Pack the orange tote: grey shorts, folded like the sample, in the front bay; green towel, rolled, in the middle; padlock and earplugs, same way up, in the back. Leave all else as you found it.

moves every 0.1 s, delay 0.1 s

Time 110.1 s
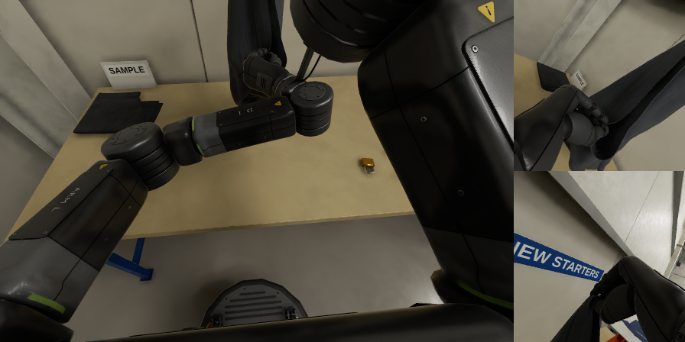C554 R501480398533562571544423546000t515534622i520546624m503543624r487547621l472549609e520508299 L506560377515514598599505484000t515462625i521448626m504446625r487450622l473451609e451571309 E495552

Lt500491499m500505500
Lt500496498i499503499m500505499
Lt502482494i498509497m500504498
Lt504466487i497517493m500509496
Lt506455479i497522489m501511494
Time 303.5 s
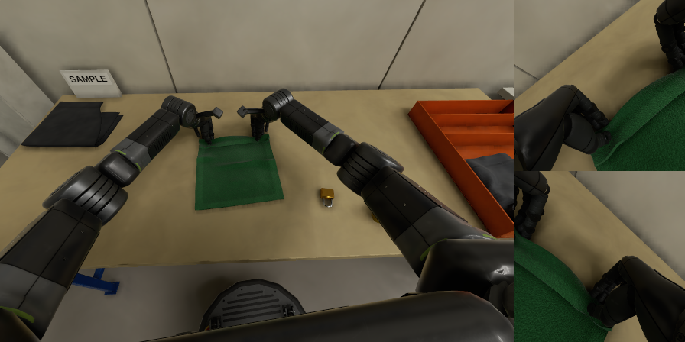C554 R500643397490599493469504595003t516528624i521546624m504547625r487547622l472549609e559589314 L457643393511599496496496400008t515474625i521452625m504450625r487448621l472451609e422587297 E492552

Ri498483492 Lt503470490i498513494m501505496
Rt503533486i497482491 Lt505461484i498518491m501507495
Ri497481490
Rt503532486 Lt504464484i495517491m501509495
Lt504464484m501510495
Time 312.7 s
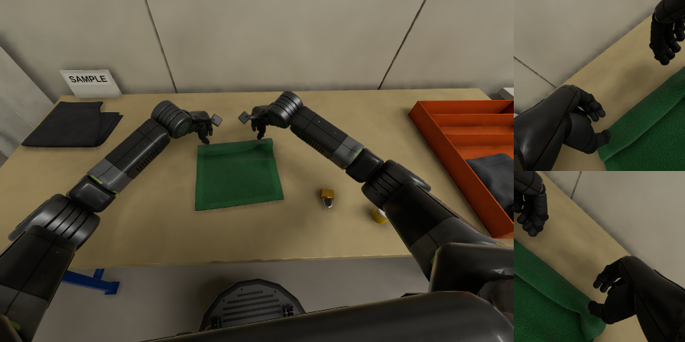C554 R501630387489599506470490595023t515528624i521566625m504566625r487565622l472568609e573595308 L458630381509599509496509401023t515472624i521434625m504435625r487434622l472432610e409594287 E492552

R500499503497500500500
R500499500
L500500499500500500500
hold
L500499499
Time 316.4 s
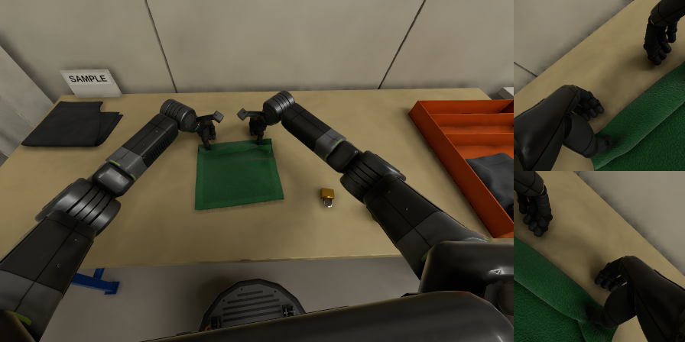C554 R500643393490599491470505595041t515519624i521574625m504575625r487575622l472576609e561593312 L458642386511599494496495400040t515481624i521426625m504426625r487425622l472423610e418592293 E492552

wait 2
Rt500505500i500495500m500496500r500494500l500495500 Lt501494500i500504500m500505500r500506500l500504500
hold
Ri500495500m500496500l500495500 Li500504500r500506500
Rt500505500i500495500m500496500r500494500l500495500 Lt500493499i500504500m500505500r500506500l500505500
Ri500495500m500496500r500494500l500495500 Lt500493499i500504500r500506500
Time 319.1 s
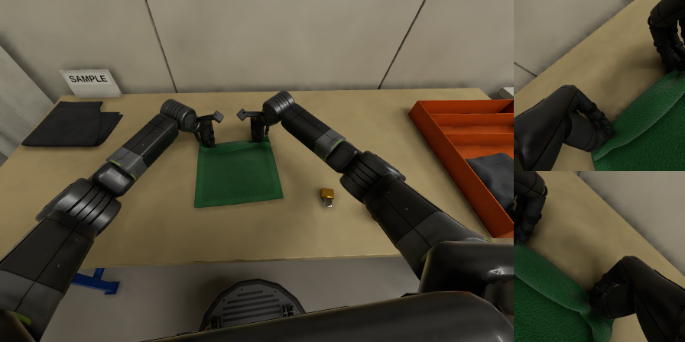C554 R500643393490599492470505595000t516536624i522549625m504549625r488547621l472548609e561593312 L458642386511599494496495400001t516468624i521452625m505454625r488453622l472451609e418592293 E492552

hold
Lt504464484i497520490
Rt503536482 L500503499
R501504498 Lt504463483
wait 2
R501503499 L500502499
hold
L500503499
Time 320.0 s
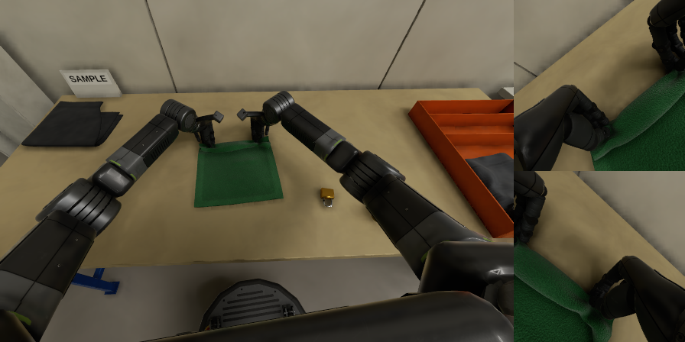C554 R500643393490599492470505595000t517536624i521548625m507549626r488547621l472548609e561593312 L458642386511599494496495400000t516467624i522451625m504454625r488453622l472451609e418592293 E492552

R501504498
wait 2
R501501498501500499500 L500500499501499500500
R501498498503500500500 L500498498503499501500
R502494497506500500500 L500495498506500501500
R502490496508500500500 L500491497509500502500
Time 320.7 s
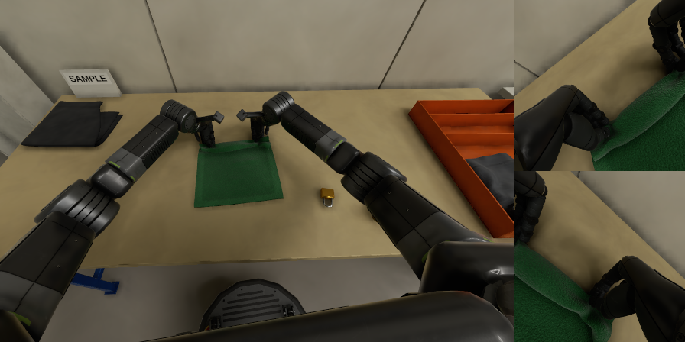C554 R500642392490599494470502595000t517536624i521548625m507549626r488547621l472548609e562594311 L458642386511599497496497400000t516467624i522451625m504453625r488453622l472451609e418592292 E492552

R502487494511500501500 L500488495511500502500
R501486493512500502500 L500487493513500502500
R502489492513500502500 L500489492513500502500
R502490491513500502500 L501491491513500502500
R501492490513500502500 L502492491513500501500
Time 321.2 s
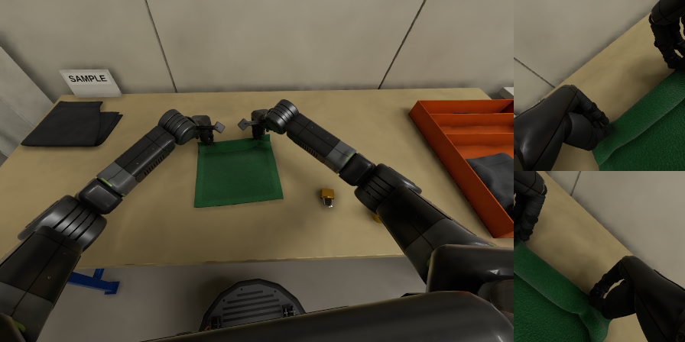C554 R501637390488598514470483594000t517536624i521548625m507549626r488547621l472548609e570598307 L458636384507598517496517402000t516467624i522451625m504453625r488453622l472451609e411596286 E492552

R501493490513500502500 L501493490514500501500
R501495489513500502500 L501494489514500502500
R502496489513500502500 L501496489513500502500
R502497489513500502500 L502497489513500502500
R502498489514500502500 L502498489513500502500
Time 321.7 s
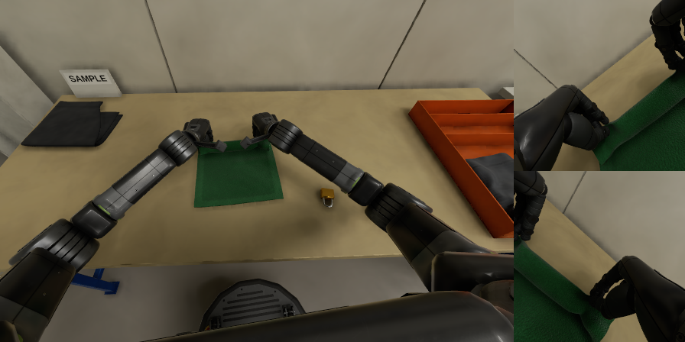C554 R501634386485592536471461587000t517536624i521548625m507549626r488547621l472548609e577605299 L459634380505592539495539408000t516466624i522450626m504453625r488453622l472451609e407604277 E492552

R502498489514500502500 L502498488513500502500e498514481
R501499488513500501500 L501498488513500502500
R501499488513500501500 L502499488513500502500
R501500487513500502500e502516477 L502500487513500502500
R502502487513500502500t503536482 L502502487514500501500
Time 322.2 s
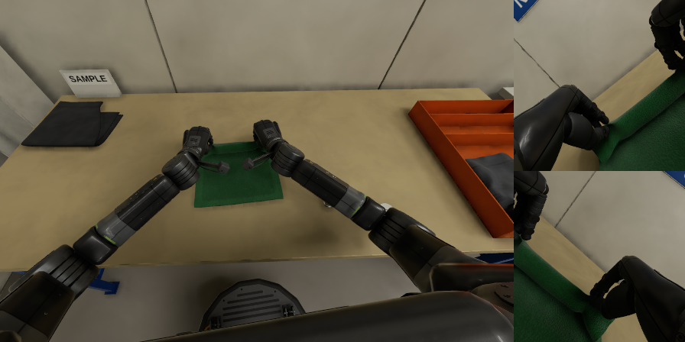C554 R502633382483581556472441576000t517536624i521548625m507549626r488547621l472548609e579614288 L460633375502581559494559420000t516466624i522450626m504453625r488453622l472451609e406612267 E492552

R502503486513500502500 L502504486513500501500
R502506485511500502500 L502506486511500502500
R502507486508500501500 L502507486508500502500
R502509488505500500500 L502509488
R502509491 L501508490502500500500
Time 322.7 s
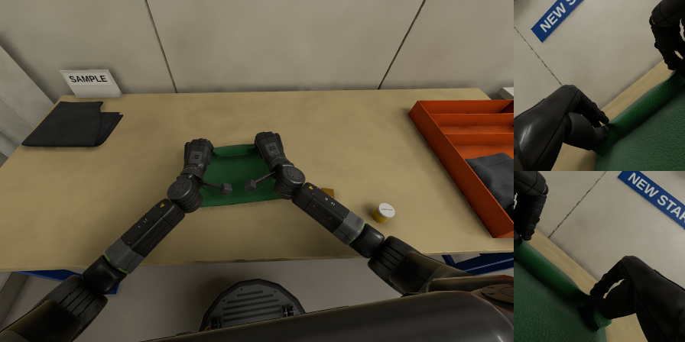C554 R503635376481569570474428564000t517536624i521548625m507549626r488547621l472548609e578622275 L460635369500569573492573432000t516466624i522450626m504453625r488453622l472451609e410621255 E492552

R501507493 L501507493
R501505496 L501506495
hold
R500501499
hold
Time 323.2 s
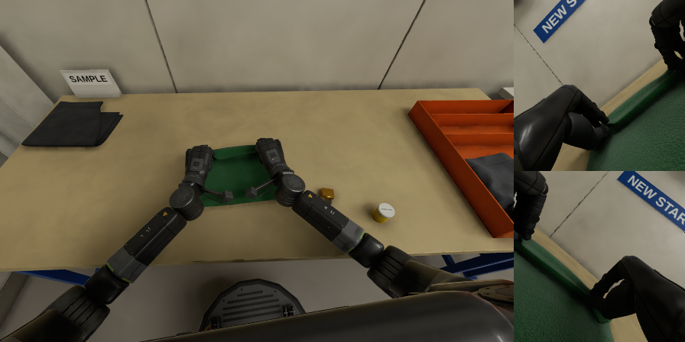C554 R503638373481568571474427563000t517536624i521548625m507549626r488547621l472548609e577625270 L461638367500568574492573432000t516466624i522450626m504453625r488453622l472451609e412623251 E492552

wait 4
R500500501
hold
hold
hold
R501497498t502532485i498483491m498492494r499502501l500502500 L500499499t503468486i497519491m501508495r499498500l500498501
R501496496500499501500t500517493i499496497m497500497r499509501l499508501 L500498498500501500500t501482493i498506497m500498498r499493500l499493501
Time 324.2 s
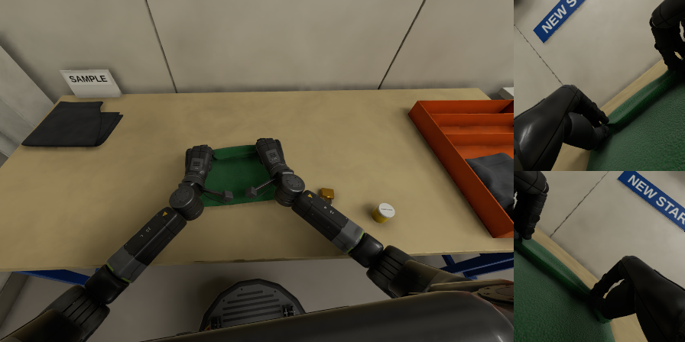C554 R503639373481568571474427563000t517536624i521548625m507549626r488547621l472548609e577625270 L461638367500568573492573432000t516466624i522450626m504453625r488453622l472451609e412623251 E492552

R502496493t499499499i500511501m497511499r500513501l499513501 L500497495499501500500t500500499i499491499m500491498r499485500l499484501
R502496491499500500500t499491500i500515501m498514500r500515500l500515500 L501496491t499507500i500486499m500486500r500484500l500483500
R501495491497500500500t499489501i500516500m499515500l501510499 L502495490497500500500t499509501i500486499m500486500
R501493491495500499500i500509499m500508500r500507499 L502494490494500499500m500489501r501494500
R501490495493500499500t500497500i500502499m500503500l501504500 L501490495492500499500i500497500m500495500
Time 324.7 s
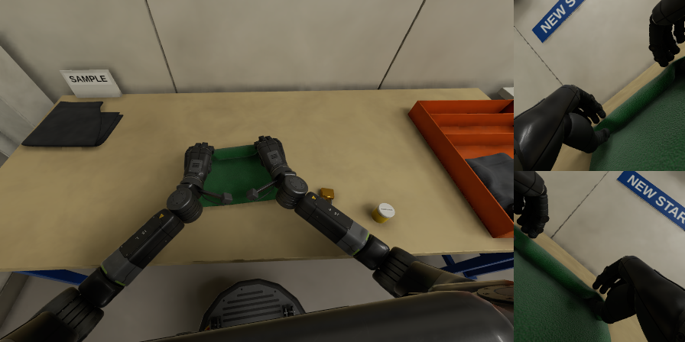C554 R504637370480570569474429565021t515529624i521566626m504565625r487563622l472564609e579624270 L461637364501570571492571430020t515471624i521435625m504437625r487436622l472433610e410622250 E492552

R500487498491500499500r500502500 L500487498491500499500t501500500i500501500m500499500r500499500
R500486502488500498500t500501500 L499486502489500498500t500499500
R499486505486500498500m500499500 L499486505487500498500t500499500
R499488508486500498500 L499487509486500498500e490480528
R498489511486500498500 L499489511486500498500e493479529
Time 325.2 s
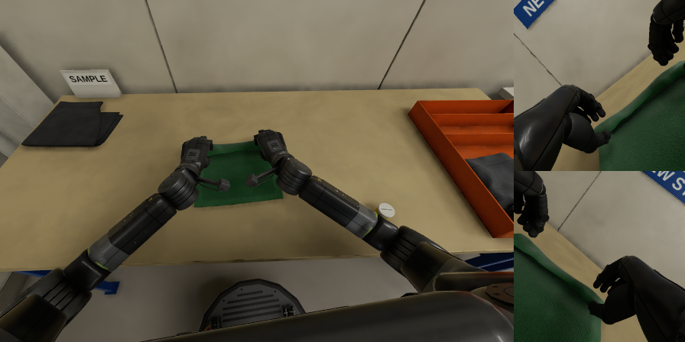C554 R504631369482582554472443577022t515528624i521565625m504566625r487566622l473568610e584618279 L461631363503582557494557418023t515472624i521434625m504434625r487434622l472432610e404616257 E492552

R498491513485500498500 L498491512485500498500
R498492514484500498500 L498493513484500498500
R498496513484500498500e493479529 L498495514484500498500
R498496514483500498500e491479528 L499496514483500497500
R498497514483500497500 L498497514483500497500
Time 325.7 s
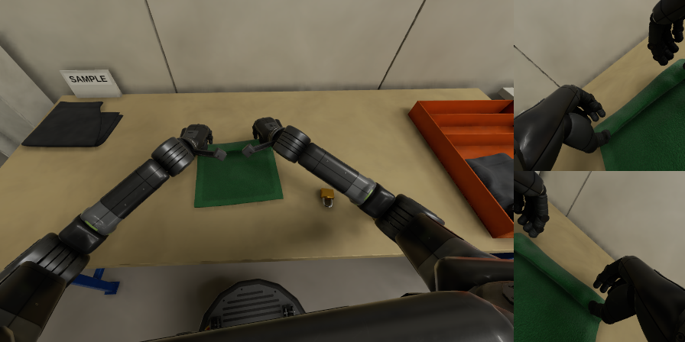C554 R503629375485594530471467590022t515528624i521565625m504565625r487566622l473568610e582608294 L460629369506594533495533406023t515472624i521435625m504434625r487434622l472432610e403606271 E492552

R498497513483500498500 L498498514483500497500
R498498512484500498500 L498498513484500498500
R498498512486500498500 L499498511486500498500
R499498509489500498500 L499498509489500499500
R499498506492500499500 L499498506492500499500
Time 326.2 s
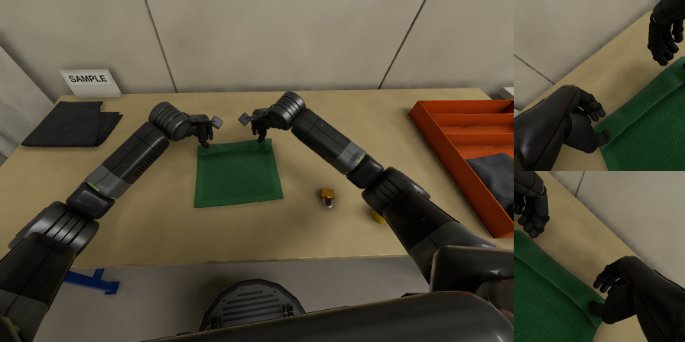C554 R502629381489599503470494595022t515528624i521565625m504565625r487566622l473568610e574599305 L460629375510599505496506400023t515472624i521435625m504434625r487434622l472432610e408597284 E492552

R499498503495500500500 L499498503495500499500
hold
hold
R501499499
hold
hold
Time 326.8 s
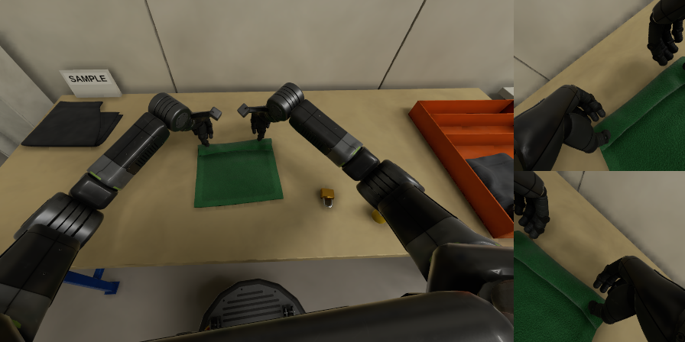C554 R502628382490599496470500595022t515528624i521565625m504565625r487566622l473568610e571596308 L459629376511599499496499400023t515472624i521435625m504434625r487434622l472432610e410595287 E492552

R500500501t500497500i500503500m500503500r500503500l500504500 L500500501t500504500i500497500m500497500r500496500l500497500
R500501504t500491500i500509500m500509500r500509500l500509500 L500500504t500509500i500491500m500491500r500491500l500491500
R499502507499500499500 L500501507499500500500
R498503509 L499502509
R498504509498500499500 L499504510498500500500
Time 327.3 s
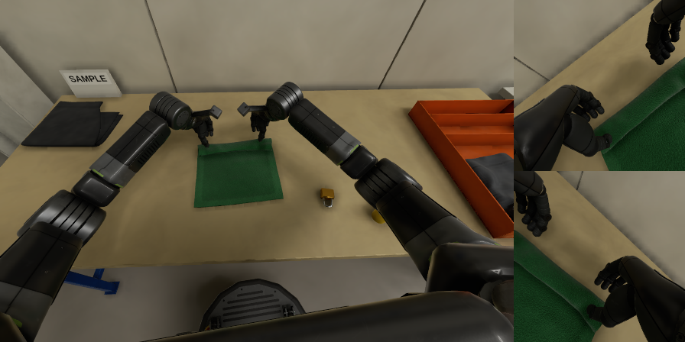C554 R502629384490599495470501595037t515521624i521573625m504573625r487574622l473576610e570596308 L459629378511599498496499400038t515479624i521427625m504426625r487426622l472424610e411594288 E492552

R498505510 L498506511
R499506510499499500500 L499507510499500500500
R499509508499499500500 L499508509499500500500
R499510507499500500500 L499509507499500500500
R499511505 L499511505499500500500
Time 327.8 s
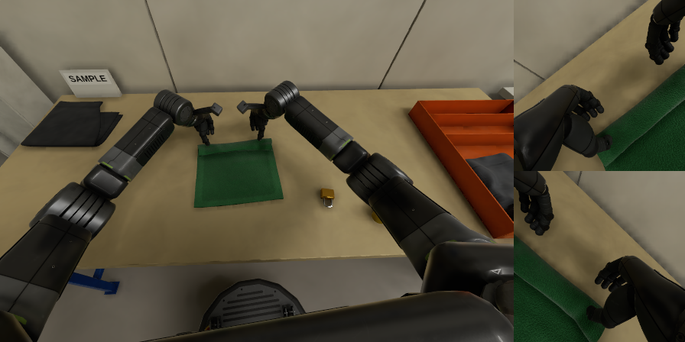C554 R501634389491599493469504595040t515520624i521574625m504574625r487575622l473576610e565594310 L458633384511599495496496400040t515481624i521426625m504425625r487425622l472423610e416593291 E492552

R499511502 L500511502
R500510500 L500510500
R500508499 L500508499
R501506498 L500506499
hold
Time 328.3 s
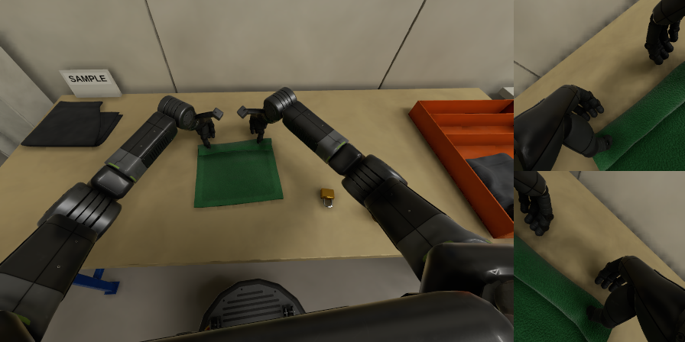C554 R501639391491599492469505595040t515520624i521574625m504574625r487575622l473576610e563595310 L458639385511599495496495400040t515481624i521426625m504425625r487425622l472423610e418593292 E492552

R500500499
hold
L500499499
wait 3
R500498498
hold
hold
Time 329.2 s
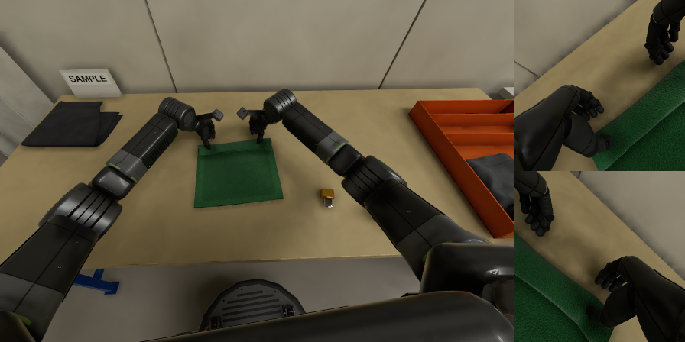C554 R501639390491599492469504595040t515520624i521574625m504574625r487575622l473576610e563595310 L458640385511599495496495400040t515481624i521426625m504425625r487425622l472423610e418594291 E492552

R501499499
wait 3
R500499499 L500499498
R500501499 L501501498
R500502499 L501502499
R499503498 L501503499
R499502498 L500502499
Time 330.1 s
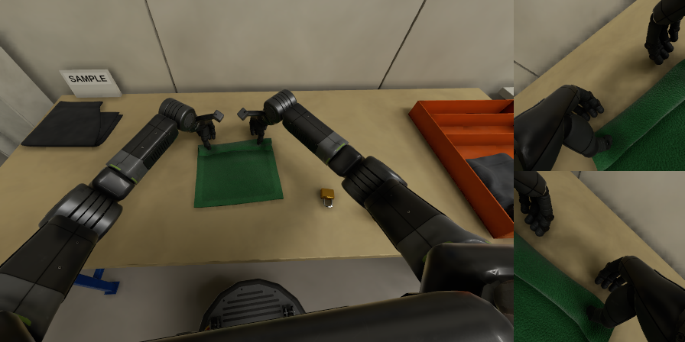C554 R501640390491599492469504595040t515520624i521574625m504574625r487575622l473576610e563596310 L459640385511599495496495400040t515481624i521426625m504425625r487425622l472423610e418594291 E492552

R500502498 L500502499
R500502499 L500502499
R500503499 L501503499
R499503499t500499500 L501503499
R500503499
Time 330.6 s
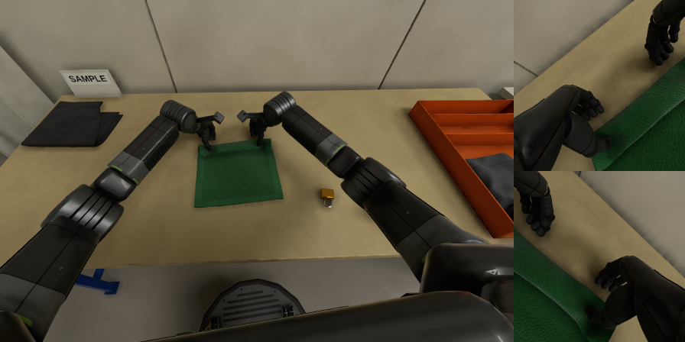C554 R500642390491599492469504595040t515520624i521574625m504574625r487575622l473576610e562596309 L459642385511599495496495400040t515481624i521426625m504425625r487425622l472423610e419595291 E492552

Rt501499500 L500502498
R500502499
L500502499t502501500
L500502499
R500502498500500500500
Rt501500501
hold
Rt501501500i500498500m500498500r500497500l500499500 Lt502498500i500502500m500502500r500503500l500502500
R500502499t501505500i500496500m500496500r500495500l500497500 Lt501496500i500504500m500504500r500505500l500504500
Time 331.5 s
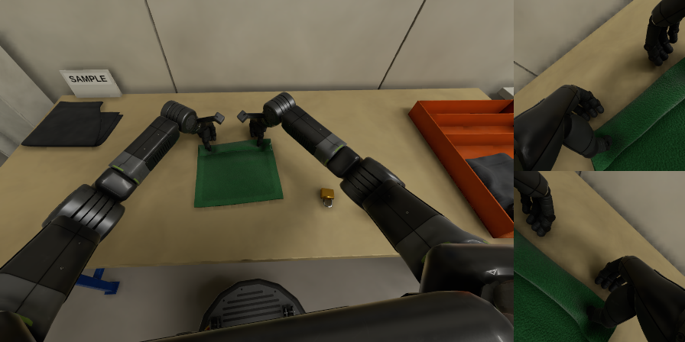C554 R500642390491599492469505595039t515520625i521574625m504574625r487575622l473576610e562596310 L459642385511599495496495400041t514481624i521426625m504425625r487425622l472423610e419595292 E492552

Ri500496500m500496500r500495500 Lm500504500r500505500
Ri500496500m500496500r500495500l500497500 Li500504500m500504500r500505500l500504500
Rt500505500i500496500m500496500r500495500l500496500 Lt501496500i500504500m500504500r500505500l500505500
Rt500506500i500496500m500496500r500495500l500496500 Li500504500m500504500r500505500
Ri500496500m500496500r500495500l500496500 Lt501496500i500504500m500504500r500505500l500505500
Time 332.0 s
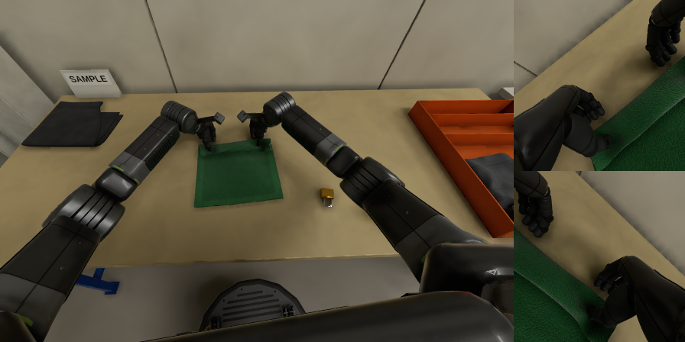C554 R500642390491599492469505595032t515521625i521568625m504568625r487567622l472572610e562596310 L459642385511599495496495400033t514479624i521432625m504431625r487433622l472430610e419595292 E492552

Rt501501499i500496500m500496500r500495500l500495500 Lt501495500i500504500m500504500r500505500l500506500
Ri500496500m500496500r500495500l500495500 Li500504500m500504500r500505500l500506500
Ri500496500m500496500r500495500l500494500 Lt501494500i500504500m500504500r500506500l500506500
Rt500501500i500496500m500496500r500494500l500494500 Lt501494500i500504500m500504500r500506500l500506500
Rt500501500i500496500m500496500r500494500l500494500 Lt501497500i500504500m500504500r500506500l500506500
